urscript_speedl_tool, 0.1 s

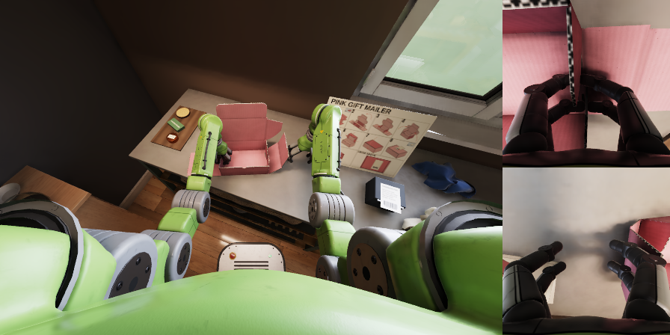R 226 653 424, -10 100 0, -100 -10 2, 68, tips 18 -42 143, 18 42 144, -18 42 144, -18 -42 144. L -154 727 458, 1 100 0, -100 1 2, 0, tips 19 -4 137, 18 -17 142, -18 -8 124, -18 9 124. Base. Head 0 60. Camera 745, 0 87 50, 100 0 0

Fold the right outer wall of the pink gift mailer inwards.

speedl(in_tool([-0.004, 0.133, -0.015, -0.19, 0.03, 0.00]), a=5) # right
rq_move(118) # right
set_thumb([0.000, 0.000, 0.000]) # right
set_index([0.000, 0.000, 0.000]) # right
set_middle([0.000, 0.000, 0.000]) # right
set_ring([0.000, 0.000, 0.000]) # right
speedl(in_tool([0.000, 0.000, 0.000, 0.00, 0.00, 0.00]), a=5) # left
rq_move(255) # left
set_thumb([0.000, 0.000, 0.000]) # left
set_index([0.000, 0.000, 0.000]) # left
set_middle([0.000, 0.000, 0.000]) # left
set_ring([0.000, 0.000, 0.000]) # left
set_base([0.000, 0.000, 0.00])
set_head([0.00, 0.00])
